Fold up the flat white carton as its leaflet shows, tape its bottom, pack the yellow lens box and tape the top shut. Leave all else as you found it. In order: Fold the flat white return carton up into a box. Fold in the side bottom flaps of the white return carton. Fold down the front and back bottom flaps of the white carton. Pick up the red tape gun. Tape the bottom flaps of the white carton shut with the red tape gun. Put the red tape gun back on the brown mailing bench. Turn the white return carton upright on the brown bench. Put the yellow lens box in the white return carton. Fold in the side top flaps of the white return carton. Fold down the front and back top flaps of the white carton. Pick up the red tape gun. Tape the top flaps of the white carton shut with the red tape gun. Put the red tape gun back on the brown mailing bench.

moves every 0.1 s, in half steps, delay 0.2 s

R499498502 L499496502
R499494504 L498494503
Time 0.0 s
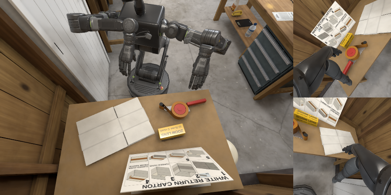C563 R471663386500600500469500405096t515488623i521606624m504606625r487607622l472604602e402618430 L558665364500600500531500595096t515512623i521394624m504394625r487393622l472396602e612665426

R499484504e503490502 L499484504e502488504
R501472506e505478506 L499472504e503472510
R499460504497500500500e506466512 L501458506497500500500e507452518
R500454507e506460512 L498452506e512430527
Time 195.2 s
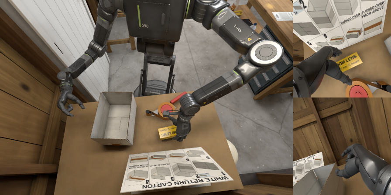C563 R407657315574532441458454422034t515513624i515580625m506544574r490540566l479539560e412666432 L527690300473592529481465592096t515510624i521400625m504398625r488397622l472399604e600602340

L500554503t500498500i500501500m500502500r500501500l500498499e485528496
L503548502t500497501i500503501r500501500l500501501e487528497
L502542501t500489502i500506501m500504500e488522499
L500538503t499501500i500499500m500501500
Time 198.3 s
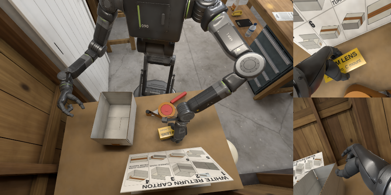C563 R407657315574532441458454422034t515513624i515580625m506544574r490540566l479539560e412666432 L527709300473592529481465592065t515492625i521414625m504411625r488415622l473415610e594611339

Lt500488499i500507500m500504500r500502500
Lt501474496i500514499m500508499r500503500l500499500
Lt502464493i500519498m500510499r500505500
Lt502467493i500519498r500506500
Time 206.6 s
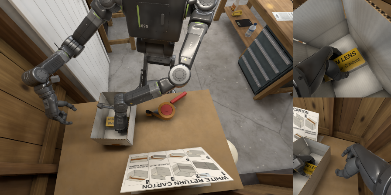C563 R403656308541591498494500400034t515513624i515580625m506544574r490540566l479539560e391639406 L448706316481592534505466594054t515486624i521418625m504417625r487417621l473411609e533631345

Lt501489499i500506500m500503500r500502500
Lt500501500i500499500m500499500r500499500
Li500499500m500499500l500499500
Lt499501500i500498500m500498500r500498500l500498499
Lt500501500i500498500m500498500r500497500l500497499
Lt500505500i500495500m500495500r500495500l500494498
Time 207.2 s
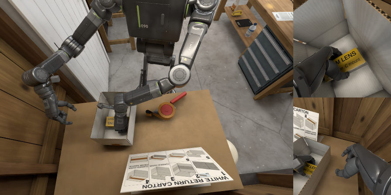C563 R403656308541591498494500400034t515513624i515580625m506544574r490540566l479539560e391639406 L448706316481592534505466594059t515489625i521416625m504415625r487416621l473411609e533631345

Lt500512499i500491500m500490500r500490500l499490496
Lt500515499i500490500m500489500r500489500l500492497
Li500494500m500494500r500493500l500493497
Lt500503500m500499500r500499500l500497498
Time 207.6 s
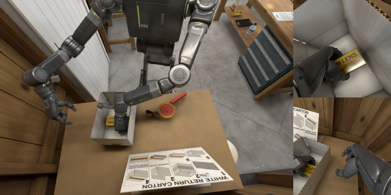C563 R403656308541591498494500400034t515513624i515580625m506544574r490540566l479539560e391639406 L448706316481592535505466594074t515497624i521409626m504408625r487408622l472405607e533631345

Lt500498501r500501500
Lt500496501i500501500l500502501
Lm500501500l499501500
Ll499500500
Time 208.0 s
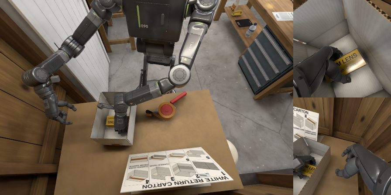C563 R403656308541591498494500400034t515513624i515580625m506544574r490540566l479539560e391639406 L448706316481592535505466594084t515503624i521405626m504404625r487404622l473403606e533631345

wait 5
L503498502
hold
hold
hold
L503470502
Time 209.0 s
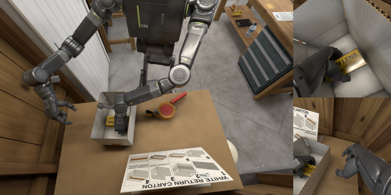C563 R403656308541591498494500400034t515513624i515580625m506544574r490540566l479539560e391639406 L448706316481592535506466594081t515502625i521406626m504405625r487404622l473406607e533631345

L502440504
L503418502
L503418502
L502414501e507458480
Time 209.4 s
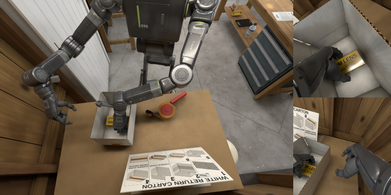C563 R403656308541591498494500400034t515513624i515580625m506544574r490540566l479539560e391639407 L448697316481592534505466594081t515502625i521406626m504405625r487404622l473406607e535628342

L502414501e505454481
L502410501
L503406502
L503404502
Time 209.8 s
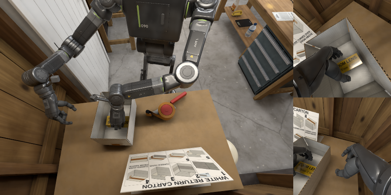C563 R403656308541591498494500400034t515513624i515580625m506544574r490540566l479539560e391639407 L448680316481592534505466594081t515502625i521406626m504405625r487404622l473406607e537620338

L508408503499500502500
L523434513488500509500
R509498502 L545462524476498515500e570488481
R540502500 L560482533470498520500e589500483
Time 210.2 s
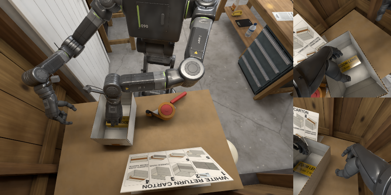C563 R403656308541591498494500400034t515513624i515580625m506544574r490540566l479539560e391639407 L449663317479593532506469595081t515502625i521406626m504405625r487404622l473406607e541612335

R577506498 L563484536469498521500
R598510497 L562486538469496521500
R602510498 L556486535470496522500
R601510497 L536490525481498515500
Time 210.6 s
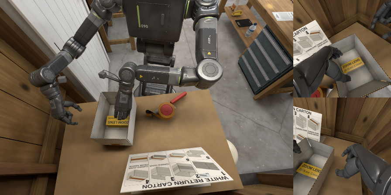C563 R415657308540591498494500400034t515513624i515580625m506544574r490540566l479539560e394642406 L460660322466593511507491599081t515502625i521406626m504405625r487404622l473406607e558613332

R595510497
R564506499
hold
hold
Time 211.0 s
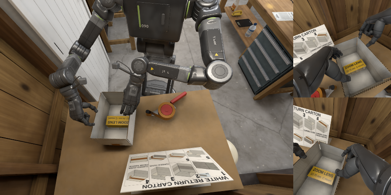C563 R432659307541591498494500400034t515513624i515580625m506544574r490540566l479539560e399646403 L465659325459591502506500600081t515502625i521406626m504405625r487404622l473406607e564615333

R500498503
hold
hold
hold
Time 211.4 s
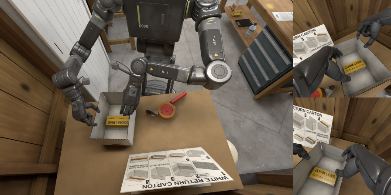C563 R433659307541591498494500400034t515513624i515580625m506544574r490540566l479539560e399646403 L464659325459591503506500600081t515502625i521406626m504405625r487404622l473406607e564615333

R503496502
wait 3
Lt517487499i500507500m500513500r500514500l496500500
Lt517473500m499511501r499514500l496511504
Lt515471500i500507500m499513500r497515500l497514504
Lt511468494i500504500m500514497r498514498l498514503
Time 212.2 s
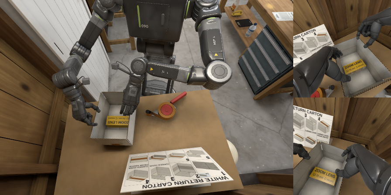C563 R433659307541591498494500400034t515513624i515580625m506544574r490540566l479539560e399646403 L464659325459591503506500600071t523496625i521409626m504411626r487411622l471407608e564615333

Lt508468490m501514497r499514498l499514502
Lt506469487m501514496r501514497l501514501
Lt502471484m501513495r502513496l502513500
Lt501477486m500513495r502513495l504512499
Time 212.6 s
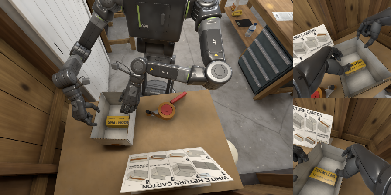C563 R433659307541591498494500400034t515513624i515580625m506544574r490540566l479539560e399646403 L464659325459591503506500600020t538456619i521414626m504428623r485429620l468426612e564615333

Lt501485490m500512494r502512495l505512498
Lm500512493r502512494l505512497
Lm501511493r502511493l505511497
Lm501511492r501511493l505511496
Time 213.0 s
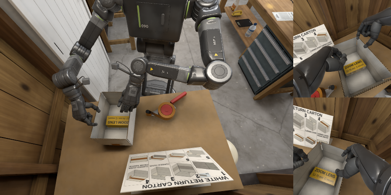C563 R433659307541591498494500400034t515513624i515580625m506544574r490540566l479539560e399646403 L464659325459591503506500600000t540430604i521415626m504444617r488445614l473442611e564615333

Lm500510492r501510492l504511495
Rt500495500i505491501m500494498r500495499l502496500 Lm500509491r501509492l504510495
Lt501500500m500509491r501509491l504507495
Ri505486498m500494498r500495499 Lm500508490r501508491l503505496
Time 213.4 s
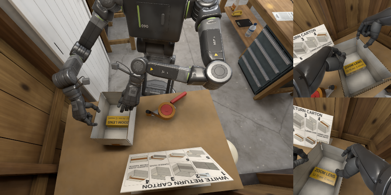C563 R433659307541591498494500400033t515513624i516579625m506543574r490539566l479538560e399646403 L464659325459591503506500600000t540428602i521415626m505459605r490460604l478457605e564615333

Ri503486497m500496499r500496501l502498502 Lm501507490r501507490l502504497
Ri502486496 Lt501501501m501506490r501507490l502503497
Ri500486495 Lt501500500m500505491r501506490l502502497
Ri499487494 Lt504500497m500503492r501505490
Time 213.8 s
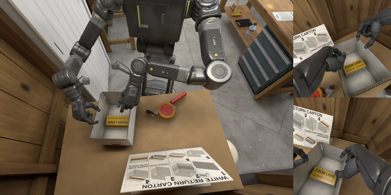C563 R433659307541591498494500400026t515509624i522563624m506536572r491534567l480534561e399646403 L464659325459591503506500600000t541428603i521415626m505467595r491468594l480464601e564615333

Ri499487494 Lt511499493m500501494r501503492l503498499
Ri499488493 Lt506500497m500499496r500501494l503499498
Ri499489492 Lt501500499m500499496r500500495l503500497
Ri498489492 Lt499500500m500499496r500499496l503500497
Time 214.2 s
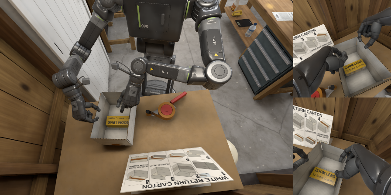C563 R433659307541591498494500400018t515508624i521547617m506536572r491533567l480534562e399646403 L464659325459591503506500600000t549427599i521415626m506470585r492474582l481466598e564615333

Ri499492492 Lm500499496r500499496l504501497
Ri499494493 Lm500498496r500499496l504501496
R504502501 L503502502m500498496r500498496
R503520500i500498495 L503520502m500498496r500498496l503500497
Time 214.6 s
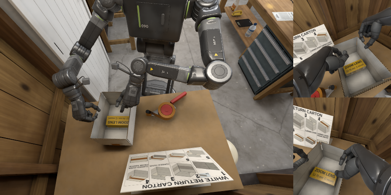C563 R433659307541591498494500400012t515508624i519534607m506536572r491533567l480534562e399646403 L464659325459591503506500600000t549427598i521415626m506469580r492473577l482467594e564615333

R502542501500500503500i500498496 L503542502500500497500t501500499m500498496r499498497l503500497e499518504
R500556503i500499496 L504556501m500498496r499498496l503500497e498522506
R499556502500500503500i500499496 L506556502500500497500m500498497l503500496
R489546501499500504500i500499496 L519548502500498497500r500498497l503500496
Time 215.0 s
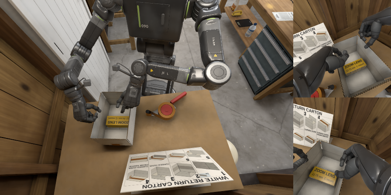C563 R433665307540592498494500400010t515508624i519531600m506536572r491533567l480534562e400648405 L465665325460592503506500600000t550427598i521415626m506466575r491470572l483468591e563618334

R475534503i500499496 L532534502500500497500t501499499m500499499r500498497l503500496
R456516504i500499496 L548518499500500497500l504501496
R448498505i500500496 L557498498l503501496
R455462509t502500501i500500496 L546460493t501500500l503500496e544470496
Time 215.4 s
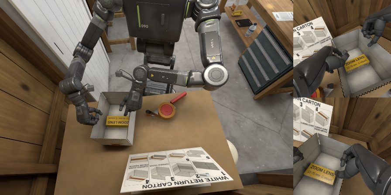C563 R429674307538592498494500400010t515508624i519530596m506535572r491533567l480534562e399649408 L468674325462593502506500600000t551427597i521415626m506465572r491467567l483469587e567622335

R478428516500500503500t504499501i500500496 L524428485t501500500l503500496e526454489
R504430541501500506500t504500500i500500496 L498432460500498497500l503500496e495452486
R524458567501498508500t504499499i500500496 L480460437500500493500i499499499l503500496e474462488
R535480582500498510500t497500499i500500496 L467478422500500490500t501500500l503500496
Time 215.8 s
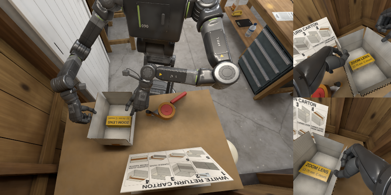C563 R422666309537593498494500400010t520508625i519530590m506535572r491533567l480534562e395645409 L475665322463593502506500600000t552426596i521415626m506464572r491467566l484469584e573615334

R537482584500500510500t492500499i500501496 L465482420499500489500t501500499l503500496
R537484586501500508500t490501500i500501496 L467484419499500489500i500500501l503500496
R539484583501500508500t493501500i500501496 L468484420497500490500l503500496
R549490571499500512500i500501496 L458490433497500490500l503500496e436482498
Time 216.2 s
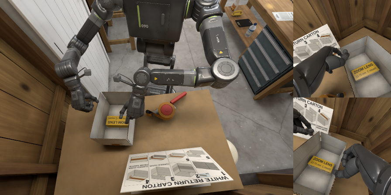C563 R428661325531595498494500400010t517508624i519530585m506535572r491533567l480534562e390645420 L469661307470595502506499600000t553426596i520414625m506464572r491467566l484469582e564610332

R560496556497500513500i500501496 L450498447499500489500t501500500l503500496e420484502
R566502546497500513500i500501496 L443502456500500487500l502500496e408488508
R566502543496500515500i500501496 L442504458498498486500t501500499l502500496e405492515
R567500544495500514500i500501496 L439502458497500488500l502500496
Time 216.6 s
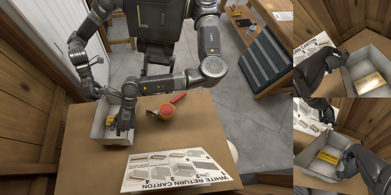C563 R437660337523597496494498400010t512509624i519532580m506535572r491533567l480534562e390647425 L460661294477597502506499600000t553426595i520414626m506464572r491467566l483470579e550607332

R564504544495500514500i500502497 L445506460497500488500l502500496
R542522530495500509500i501502497 L465526476l502500496
R519544515495500504500i501502497 L486546492t501499500l501500496
R506558505494500501500 L501562498l501499496
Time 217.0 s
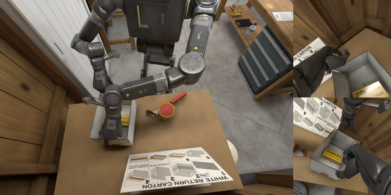C563 R449661345514599493494494400011t512509624i519533575m506535572r491533567l480534562e394651424 L449662286486599502506499600000t554426594i520414626m506464572r491467566l483470576e532607337

R503558500494500501500i500501498 L504558505
R501538483 L504540521l501499496
R500518464 L505518539t501500500l501499496
R499500446496502499500 L505504556
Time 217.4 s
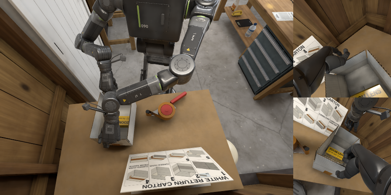C563 R450672346513599490494490401012t512509624i520535572m506535572r491533567l480534562e396654431 L448673286486599501506499600000t555425594i520414626m506464572r491467566l482470572e531613339

R499500439 L506502565t501500499l501499496e521516496
R499510439t505500500 L506512565i501501499
R499524446t505503500 L505526556t501500499i501505499l501499497
R500542464502500501500 L502542540i501509500l501498497
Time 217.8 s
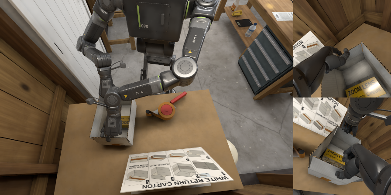C563 R449674335513598488493489401017t512504624i520535572m506535572r491533567l480534562e399656423 L449675296486599500505500600000t556425594i521410626m506464572r491467566l481469568e535616338

R501556478506498499500t505505501 L501554526i500515500e496540515
R503564492513498500500t506504501 L501562511t498501501i499513500l500498497e493550520
R501560498516498499500 L503558502i498511500l500499497e493544520
R502540501t504503500 L503540500i498504501
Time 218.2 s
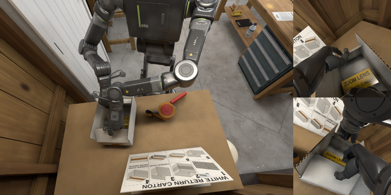C563 R449682329514599491494492401016t517505624i520535572m506535572r491533567l480534562e402657421 L449682303486599500505501600000t557425593i522417625m506464572r491467566l481468565e535623340

R503522502t503502500 Lt498500501i498499501
R505510504500500500500t503501500 Lt498500501i498492501
L506502499i499485500
Li500485500
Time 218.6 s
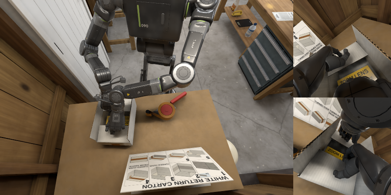C563 R448688328514599497494498400014t520507624i520535572m506535572r491533567l480534562e403657420 L449689303486599501506500600000t554426595i520425625m506464572r491467567l480467563e535626341

R505514504504500501500 L505512496i502485499
R506534502510500500500t503500500 L504530495t501500500i504487499
R506550502516498499500t503500500 L501546496i505493500
R505556504517498498500 L501552496i505502501
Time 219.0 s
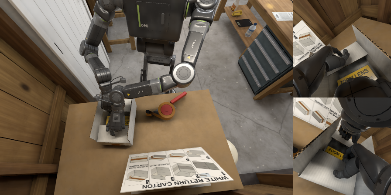C563 R449689329514599500495500400013t521508624i520535572m506535572r491533567l480534562e403658419 L449689303486599500506501600000t553426595i520409625m506464572r491467567l480467563e535627342

R504556505516498499500 L502554491i504504501
R504560511513498500500t503500500 L501552486t501500499
R502550514t502500500 L504542485i502501500
R503528512504500501500 L505522491i502499500
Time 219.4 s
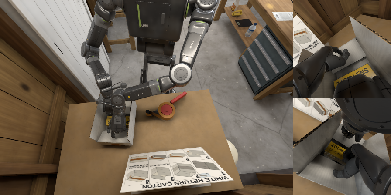C563 R449699329514598510496511401012t524508624i520535572m506535572r491533567l480534562e406659417 L449698302486599500505501600000t554426595i525411626m506464572r491467567l480467563e532631345

Rt500498500 Li502499500
R504502505500500500500t499498500 Lt501499499i502500500
Rt499497500 Li502500500
Rt498497500 Li502500500
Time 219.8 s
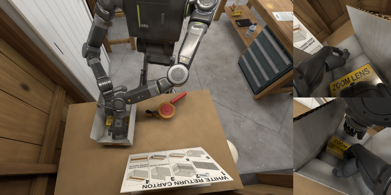C563 R449704330514598514496514401010t525510624i520535572m506535572r491533567l480534562e406659418 L449702301486599501506500600000t555426594i527415626m506464572r491467567l480467563e531632346

Li502500500
R502496504 L503496500t501500500
R502472501496500502500t497497500 L501474506
R501444498492502501500 L501446508e513474480
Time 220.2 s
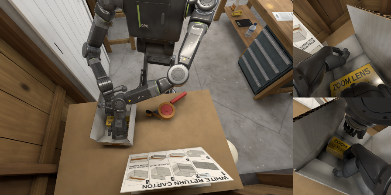C563 R449704330515598513497514401010t524510624i520535572m506535572r491533567l480534562e406659418 L449702300486599501505500600000t556425593i529418626m506464572r491467567l480467563e531632346

R502414501487502500500t499497500 L502418504e516460472
R501400508487502500500t501497500 L502402497t498501501e514452473
R503390510487502500500t503498500 L502390494e512448474
R502386507490502500500t495500500 L500386493e508446476
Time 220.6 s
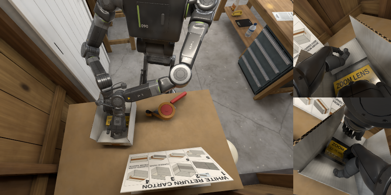C563 R449693330514599507496508400011t522509624i520535572m506535572r491533567l480534562e403657418 L449692301486599501505500600000t557425594i529417626m506464572r491467567l480467563e534626341

R502384504492500501500t490501500 L500386493t498500501e506446479
R497390500493500500500t489501500 L507392498e512448481
R475420481496500492500t493501500 L533422520501500508500
R447452457499500482500 L560454543501500518500
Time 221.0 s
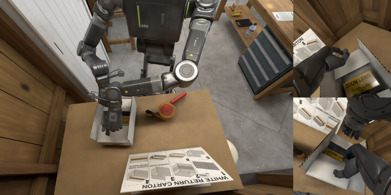C563 R449671331514599500495501400012t517509624i520535572m506535572r491533567l480534562e400653413 L449670300486599501505500600000t554426595i530416626m506464572r491467567l480467563e536616337

R430472444501500476500 L580476557502500524500
R427476441498500473500 L584480562502500527500
R427482441497500475500 L584488562502500527500t501500500e617524502
R425490443497500475500 L582496563502500527500e613524511
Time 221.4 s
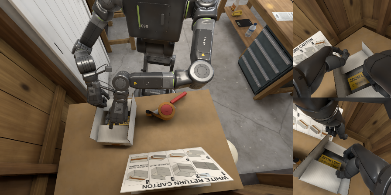C563 R439661323526597499495501400011t512509624i520535572m506535572r491533567l480534562e396648411 L459661307474597501505500600000t553426595i530416626m506464572r491467567l480467563e556618334

R427496441498500473500 L581500562503500525500
R433498446498502476500 L575502557503500522500t501500499
R457496464498502486500 L551502539502500517500
R483498487 L524500518
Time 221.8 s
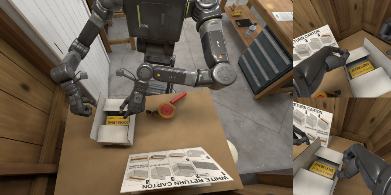C563 R425659311543590498495500400011t512509624i520535572m506535572r491533567l480534562e396645407 L474660319458591502505500600000t554426595i530416626m506464572r491467567l480467563e578623337

hold
R502498501500500500500 Lt501500499
L500500503
R503498502
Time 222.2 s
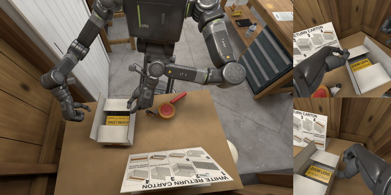C563 R421659308547588497494500400011t512509624i520535572m506535572r491533567l480534562e396645406 L479660322453588502505500600000t555426594i530416626m506464572r491467567l480467563e582624338

R519500515501500506500 L487500490499502494500t501499499
R545500537501500516500 L459498468499502484500
R567500554500500523500 L434498452499500479500
R573502559501502526500 L423498446498500476500e391468477
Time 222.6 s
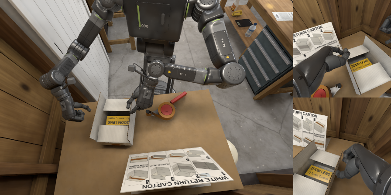C563 R423660309545589498495501400011t512510624i520535572m506535572r491533567l480534562e396645408 L477660321455589503506500600000t556426593i530416626m506464572r491467567l480467563e577623337

R575508560502502524500 L421504445498500473500t498501502e388466485
R577514561502500524500 L424510444497500475500e384468494
R577518561503500525500 L426518446497500475500
R579522561502500527500 L424520444498500476500t498501501
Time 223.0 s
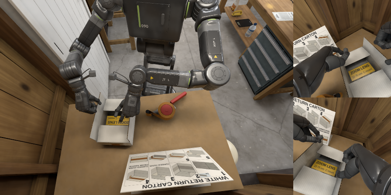C563 R436661320529596498493500400011t512510624i520535572m506535572r491533567l480534562e396648412 L462661310471596502506499600000t555425594i530416626m506464572r491467567l480467563e555617334

R563538546501500521500 L439536458497500480500t498500501
R536566522 L469564481t499500501
R509588502 L495588504
R502596494 L504596511e497548518
